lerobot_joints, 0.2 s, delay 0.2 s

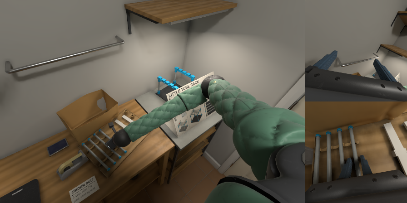R joints 66 31 -111 112 15 -56 80, 640 38 27, 53 31 -79, 51 -86 0, 26. L joints 58 91 -43 143 35 -32 -110, 620 333 679, 91 -40 -7, -39 -92 6, 110. Torso joints 849. Base. Head -22 45. Camera 137 -26 811, 65 -27 -71, -37 -93 1
{"right_j1.pos": 65.6, "right_j2.pos": 31.1, "right_j3.pos": -110.7, "right_j4.pos": 112.2, "right_j5.pos": 14.9, "right_j6.pos": -56.2, "right_j7.pos": 80.3, "right_grip.pos": 24, "left_j1.pos": 58.2, "left_j2.pos": 91.3, "left_j3.pos": -42.7, "left_j4.pos": 143.2, "left_j5.pos": 34.6, "left_j6.pos": -32.1, "left_j7.pos": -109.8, "left_grip.pos": 100, "t1.pos": 848.9, "forward.pos": 0.0, "left.pos": 0.0, "turn_left.pos": 0.0, "pan.pos": -21.8, "tilt.pos": 44.7}

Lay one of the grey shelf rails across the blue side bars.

{"right_j1.pos": 65.6, "right_j2.pos": 31.1, "right_j3.pos": -110.7, "right_j4.pos": 112.3, "right_j5.pos": 14.9, "right_j6.pos": -56.3, "right_j7.pos": 80.3, "right_grip.pos": 0, "left_j1.pos": 58.2, "left_j2.pos": 91.3, "left_j3.pos": -42.7, "left_j4.pos": 143.2, "left_j5.pos": 34.6, "left_j6.pos": -32.1, "left_j7.pos": -109.7, "left_grip.pos": 100, "t1.pos": 849.0, "forward.pos": 0.1, "left.pos": -0.1, "turn_left.pos": 0.0, "pan.pos": -21.7, "tilt.pos": 44.7}
